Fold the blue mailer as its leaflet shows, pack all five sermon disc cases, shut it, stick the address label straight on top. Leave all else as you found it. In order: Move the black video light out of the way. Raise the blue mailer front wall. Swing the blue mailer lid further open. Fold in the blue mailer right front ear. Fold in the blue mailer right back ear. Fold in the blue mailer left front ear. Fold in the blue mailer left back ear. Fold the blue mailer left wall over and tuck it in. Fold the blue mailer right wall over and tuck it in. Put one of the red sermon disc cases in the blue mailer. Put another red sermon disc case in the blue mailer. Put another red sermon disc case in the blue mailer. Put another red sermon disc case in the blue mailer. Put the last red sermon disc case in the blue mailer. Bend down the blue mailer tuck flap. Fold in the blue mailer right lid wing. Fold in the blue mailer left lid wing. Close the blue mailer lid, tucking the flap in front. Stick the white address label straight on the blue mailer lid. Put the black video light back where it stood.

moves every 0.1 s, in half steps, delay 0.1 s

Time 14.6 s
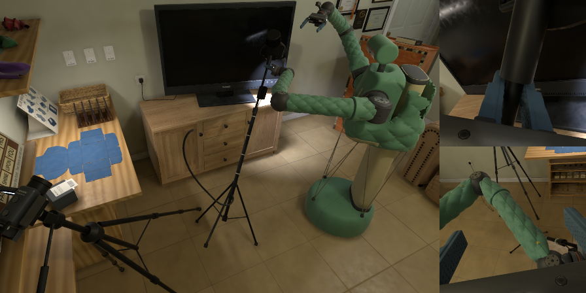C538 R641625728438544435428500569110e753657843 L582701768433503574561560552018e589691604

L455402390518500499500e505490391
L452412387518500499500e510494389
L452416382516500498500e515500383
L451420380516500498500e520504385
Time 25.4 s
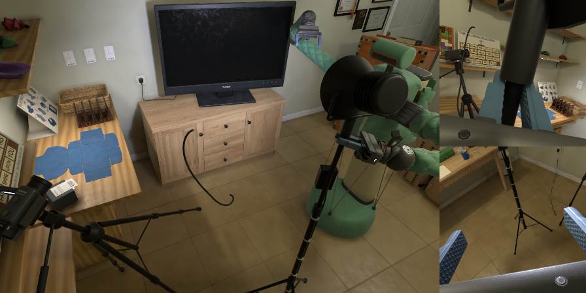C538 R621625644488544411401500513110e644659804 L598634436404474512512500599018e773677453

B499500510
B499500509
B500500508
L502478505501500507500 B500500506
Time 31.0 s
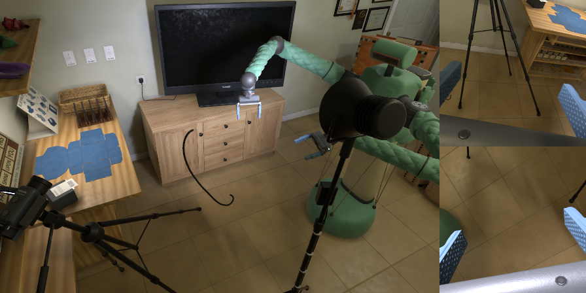C538 R540717594506595470401502487110e592650725 L597712520409536481476493597110e746694454

R432572465521496502500 L471564625504490476500
R432574465521496502500 L472566623506490476500e349514556
R430574464521494502500e479556365 L473564625506490476500e351514565
R430574466519494501500 L474564624504490476500
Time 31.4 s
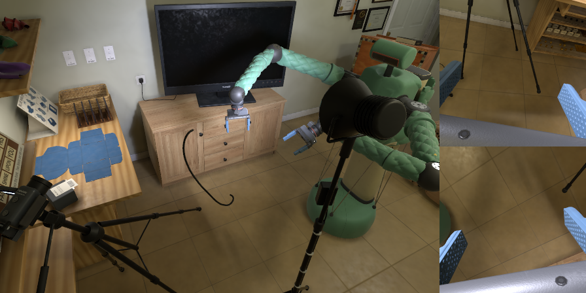C538 R525734586507599485401505484110e587657702 L590727546418553476468494595110e716695462

R429570463519496501500 L473564625504490476500e357522581
R436570467519496501500 L474568624506490476500e367526589
R462542477512498503500 L474566624506490476500e374532599
R488512493 L477562616506492476500e390538597
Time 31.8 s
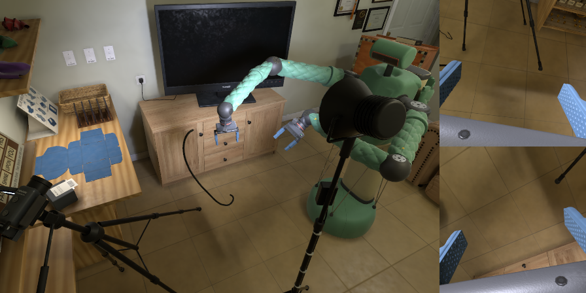C538 R510750579508600499402508481110e585668677 L584741571431566472460497592110e687698479

R500490504501500503500 L489534578502494486500e432526563
R505494504 L500510530e474514526
R505494498e502526470
hold
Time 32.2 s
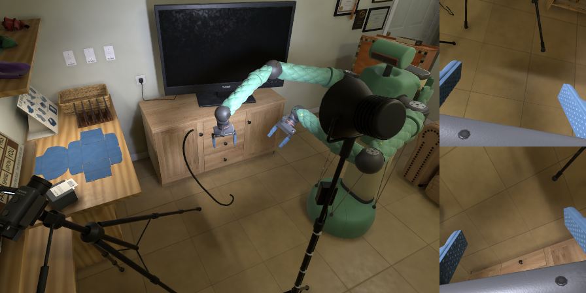C538 R508752578507600501402507480110e585670674 L581750588440574470456501590110e672702492

hold
hold
hold
L501496498
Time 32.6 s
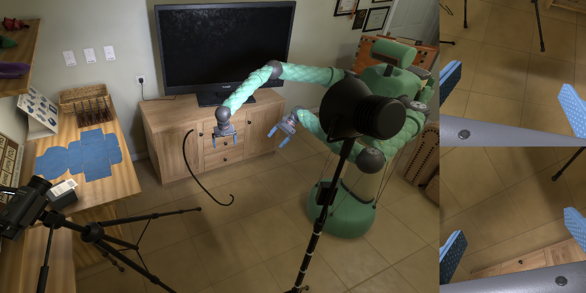C538 R508752578507600501402507481110e585670673 L581750587440574470456500590110e672701492

R501496503 L500498494
L501498492
R502496501
hold
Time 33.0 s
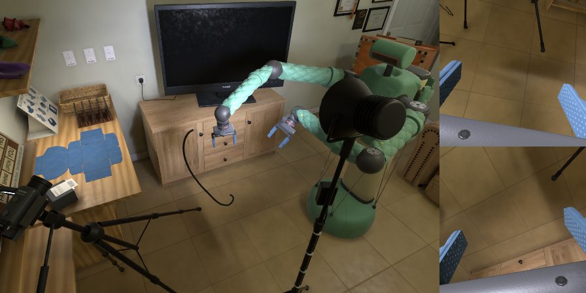C538 R507752578507600501402507481110e585670674 L581750586440574470456500590110e672701492

R502496501
hold
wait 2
B502499500
B503498500
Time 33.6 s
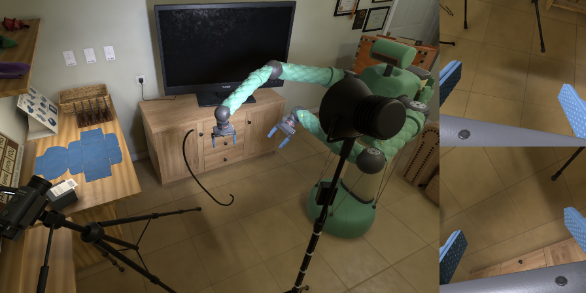C538 R507752578507600501402507481110e585670674 L581750586440574470456500590110e672701492

L500498500 B504497500
B505496500
B506495500
B507494500
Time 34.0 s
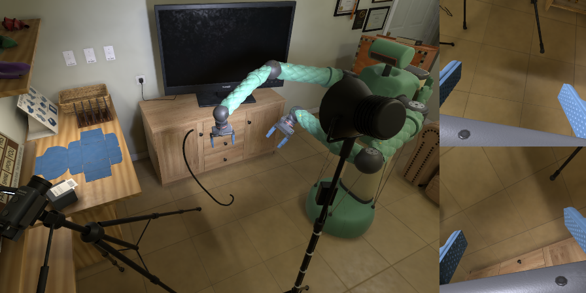C538 R505752579507600501402507481110e583670674 L578750586440574470456500590110e670701492

B508494500
B509493500
B510492500
B511492500
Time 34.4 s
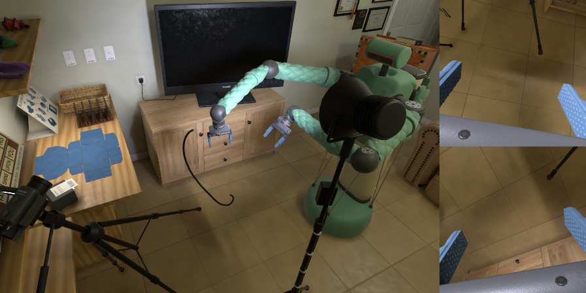C538 R500752580507600501402507481110e579670675 L574750587440574470456500590110e666701493

B511491500
B513490500
B514489500
B515488500
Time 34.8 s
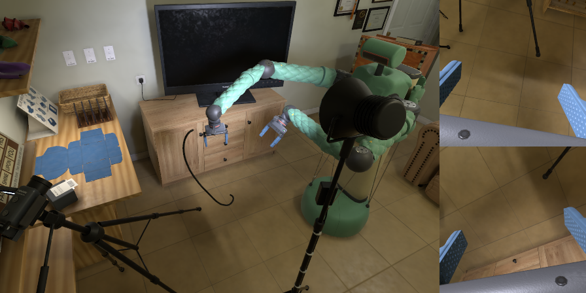C538 R494752581507600501402507480110e573670676 L568750589440574470456500590110e661701494

B516488500
B516488500
B517487500
B518486500
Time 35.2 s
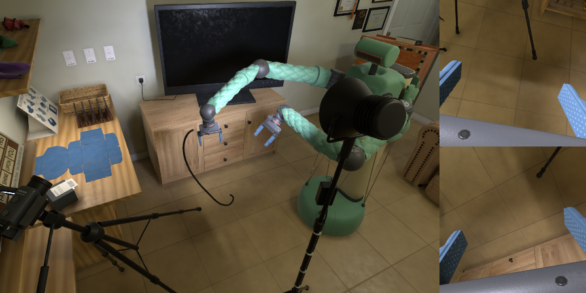C538 R486752582507600501402507481110e565670677 L560750590440574470456500590110e652701496

B519485500
B519485500
B520484500
B522483500
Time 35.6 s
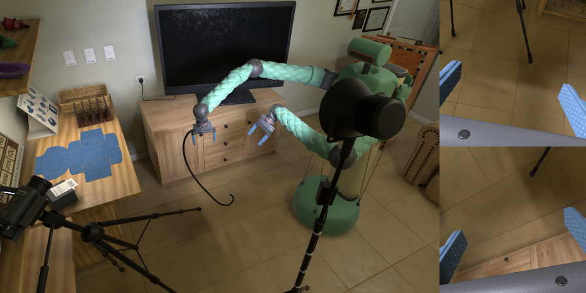C538 R476752585507600501402507481110e555670679 L550750592440574470456500590110e643701498

B522483500
B522483500
B523482500
B524481500
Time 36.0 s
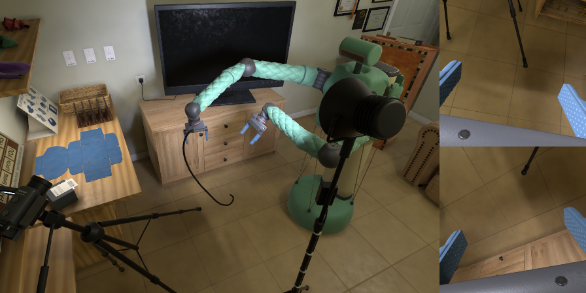C538 R465752587507600501402507480110e544670682 L538750595440574470456500590110e632701500

B524481500
B525481500
B526480500
B525480500
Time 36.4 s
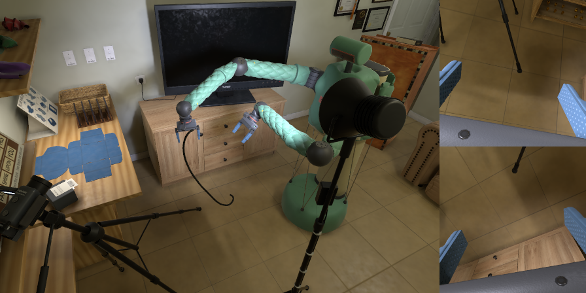C538 R452752590507600501402507480110e531670684 L526750597440574470456500590110e619701503

B526479500
B527479499
B527479499
B527479500
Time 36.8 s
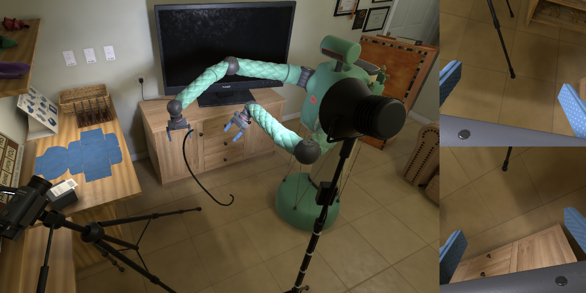C538 R438752593507600501402507481110e518670688 L512750601440574470456500590110e605701506

B527479500
B528479500
B528479500
B528478500
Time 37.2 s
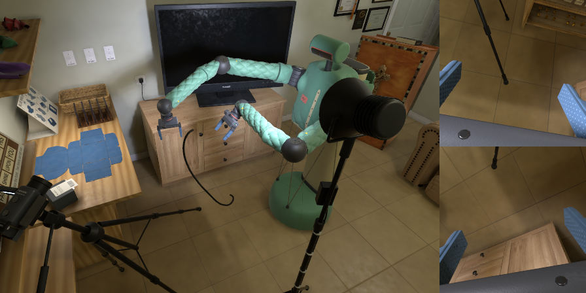C538 R424752596507600501402507481110e504670691 L498750603440574470456500590110e591701509

B528477500
B529477500
B529478500
B528478500
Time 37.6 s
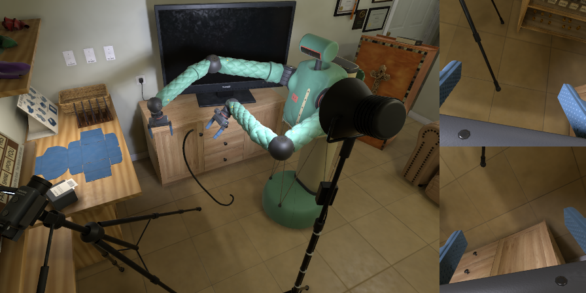C538 R409752599507600501402507481110e489670694 L483750607440574470456500590110e576701512

B528478500
B528478500
B528478500
B529478500
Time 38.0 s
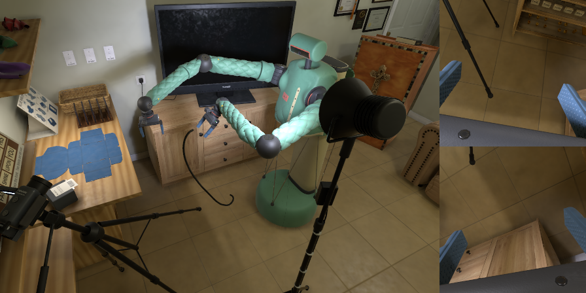C538 R395752602507600501402507481110e474670697 L468750610440574470456500590110e562701515

B528478500
B527479500
B527479500
B527479500
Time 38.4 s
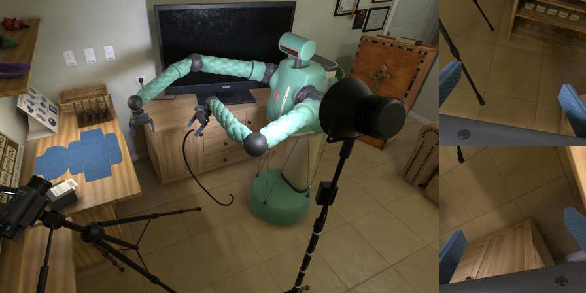C538 R380752605507600501402507481110e460670700 L454750613440574470456500590110e547701518

B528479500
B526480500
B526479500
B526480500
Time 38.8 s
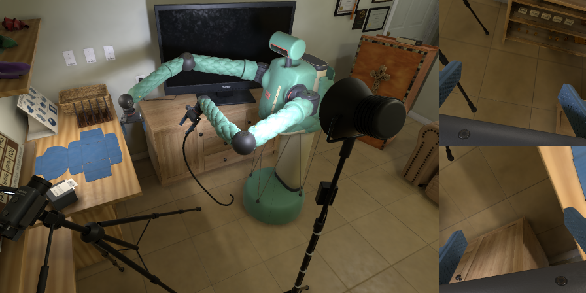C538 R366752608507600501402507481110e446670703 L440750616440574470456500590110e533701521

B526480500
B524481500
B524481500
B524482500
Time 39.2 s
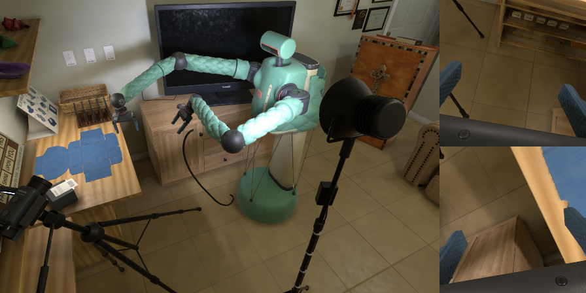C538 R353752611507600501402507481110e433670705 L427750618440574470456500590110e520701524

B523482500
B522483500
B521483500
B521484500
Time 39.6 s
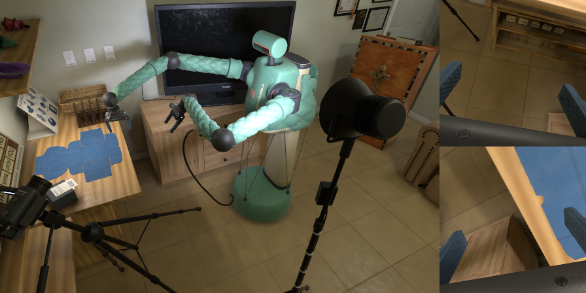C538 R341752613507600501402507481110e420670708 L415750621440574470456500590110e508701526

B520484500
B520485500
B519486500
B518486500
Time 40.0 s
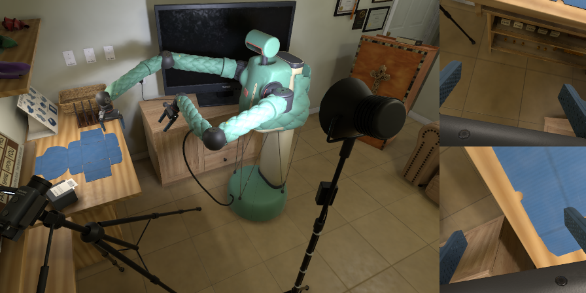C538 R331752615507600501402507481110e410670710 L405750623440574470456500590110e498701528

B517486500
B516487500
B515488500
B514489500
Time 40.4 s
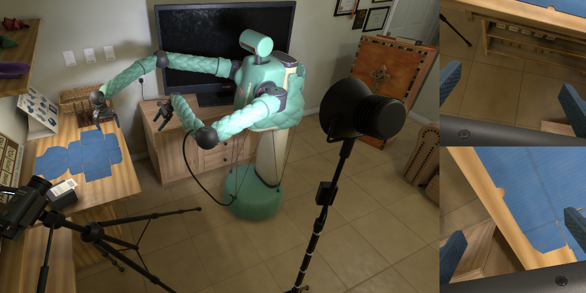C538 R322752617507600501402507481110e401670712 L396750625440574470456500590110e489701530

B513490500
B512490500
B512491500
B511492500
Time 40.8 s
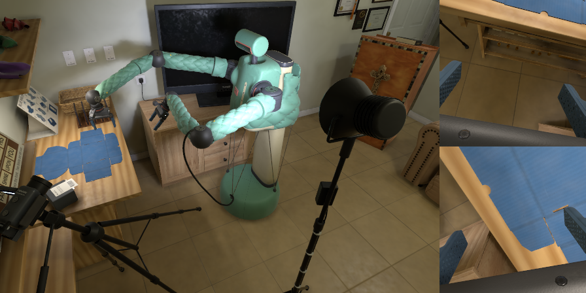C538 R316752618507600501402507481110e394670714 L389750626440574470456500590110e482701532

B510493499
B509493500
B508494500
B506495500
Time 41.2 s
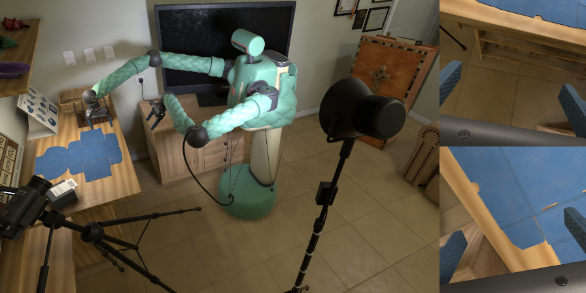C538 R311752620507600501402507481110e389670715 L384750627440574470456500590110e476701533

B505496500
B505496500
B504497500
hold
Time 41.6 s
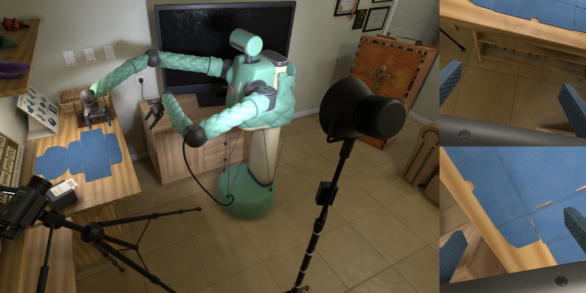C538 R308752620507600501402507481110e386670715 L381750628440574470456500590110e473701533

B501499500
hold
hold
hold
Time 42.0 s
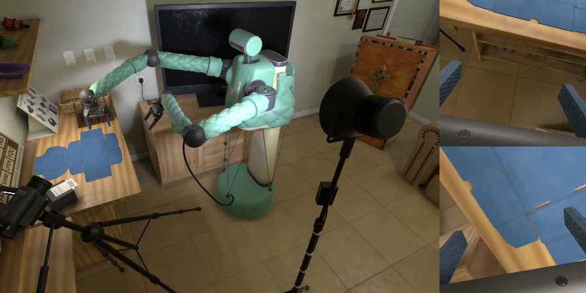C538 R307752620507600501402507481110e385670716 L381750628440574470456500590110e472701534

R504496500
B501500500
B503499500
B505499500
B507499500
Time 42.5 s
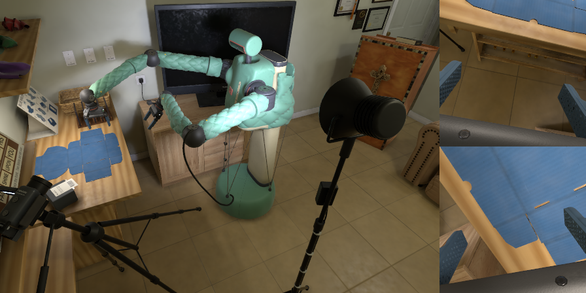C538 R307751620507600501402507481110e384670716 L380750628440574470456500590110e472701534

B509498500
B511497500
B513497500
B514497500
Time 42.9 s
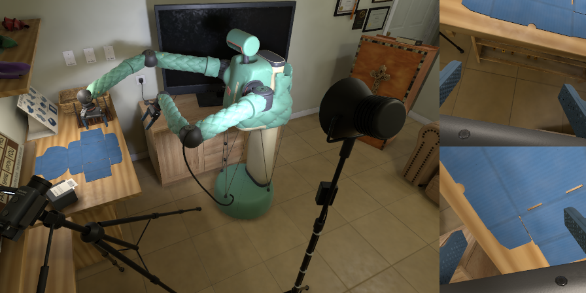C538 R303752619507600501402507481110e381670715 L376750627440574470456500590110e468701533

B515497499
B517497499
B519496500
B520495500
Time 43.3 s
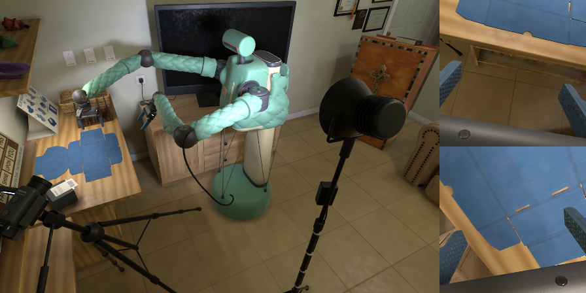C538 R296751618507600501402507481110e375670713 L369750626439574470456500590110e462701531

B522495500
B523495500
B524495499
B525495499
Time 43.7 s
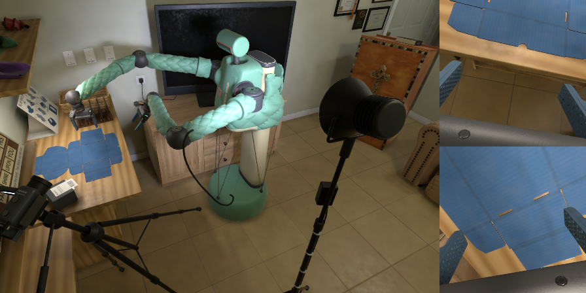C538 R287752616507600501402507481110e366670711 L360750623440574470456500590110e453701529

B525495500
B525495500
B527494499
L503496499 B528494499
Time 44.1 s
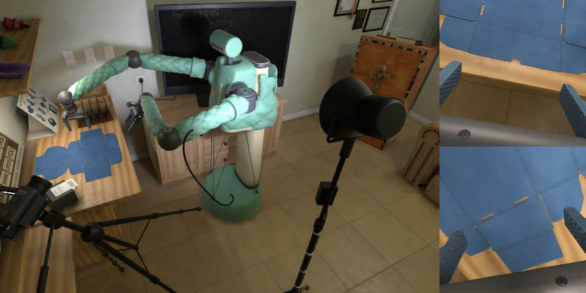C538 R276752614507600501402507481110e356670709 L350750621439574471457500590110e443701527

B527494500
B528494500
B527494500
B527494499
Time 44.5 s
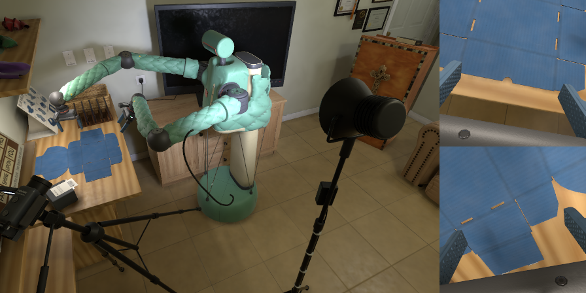C538 R265752611507600501402507481110e344670706 L338750618440574471457500590110e431701524

B527494499
B527494500
B526495500
B526495499
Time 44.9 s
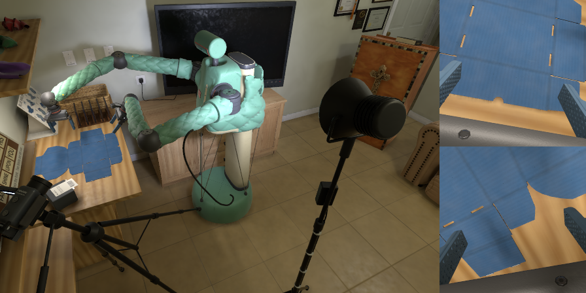C538 R253752609507600501402507481110e333670704 L327750616439574471457500590110e419701521

B525495499
B524494500
B523495500
B522495500
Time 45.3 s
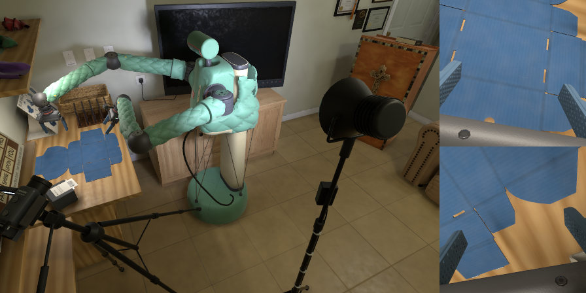C538 R243752607507600501402507481110e322670702 L316750614439574471457500590110e409701519

B521496499
B519496500
B518496500
B516496500
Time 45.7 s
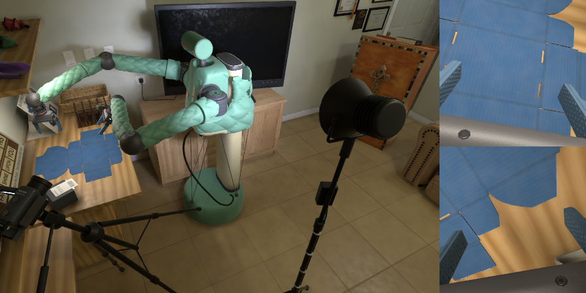C538 R235752605507600501402507481110e314670700 L308750612439574471457500590110e400701517

B515497499
B513497500
B511498500
B509498500
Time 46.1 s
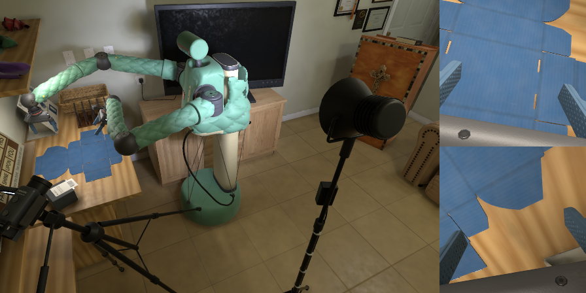C538 R229752604507600501402507481110e307670699 L302750611439574471457500590110e393701515

B508498500
B506499500
B504499500
hold
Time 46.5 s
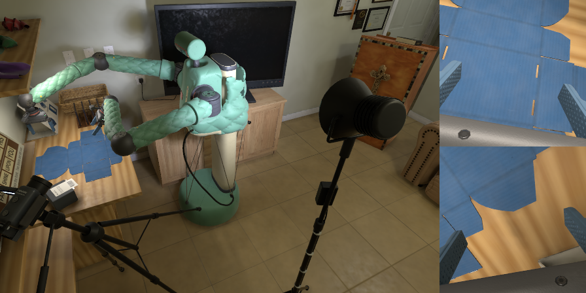C538 R226752603507600501402507482110e304670698 L299750610439574471457500590110e390701515

hold
hold
R510532496 L508536497
R515568489 L513576495e505550498
